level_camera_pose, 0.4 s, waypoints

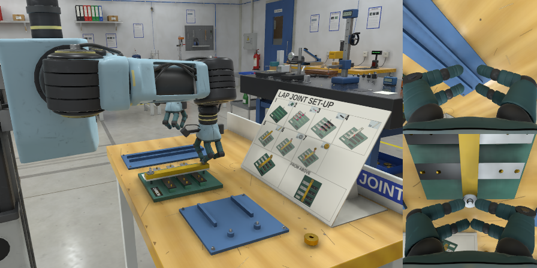R 16 374 963, 0 100 -1, -40 1 92, 13, tips 19 -14 108, 19 15 109, -19 8 105, -19 -8 106. L -111 338 1238, 0 100 0, 31 0 95, 19, tips 19 18 109, 19 -17 109, -19 -17 109, -19 17 109. Base. Camera 425, -1 28 96, 100 2 0
R504594491500600499460501592013t500500500i500500500m500500500r500500500 L472585559500600500531500595019t500500500i500500500m500500500r500500500 B500500500

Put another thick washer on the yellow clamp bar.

R504596491500600500460500592000t500504498i500493496 L472585559500600500532500595018t500499500r500499500
